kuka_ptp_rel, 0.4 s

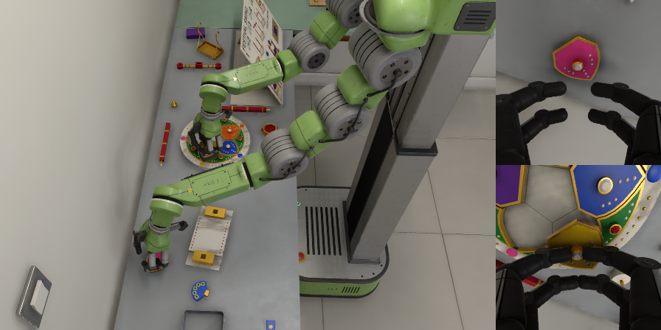R joints -25 2 24 64 157 91 44, 509 19 50, 18 16 -97, -69 73 -1, 10, tips 18 -14 130, 18 12 130, -18 6 128, -18 -7 128. L joints 19 23 14 45 14 -69 -58, 633 406 53, 34 20 -92, -50 87 0, 26, tips 18 21 131, 18 -21 131, -18 -20 131, -18 20 131. Torso joints 828. Base. Camera 331 933 1269, 2 -58 -82, -100 -4 0

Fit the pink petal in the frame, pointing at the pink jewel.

R: PTP_REL {A1 -0.10, A2 0.37, A3 -0.60, A4 -0.56, A5 0.34, A6 -1.12, A7 1.05}
R: GRIP(0.0)
R: SET_thumb({thumb_x 0.0, thumb_y -3.4, thumb_z 1.6})
R: SET_index({index_x 0.0, index_y 4.0, index_z 2.0})
R: SET_middle({middle_x 0.0, middle_y 5.2, middle_z 2.7})
R: SET_ring({ring_x 0.0, ring_y -3.6, ring_z 2.6})
L: GRIP(25.6)
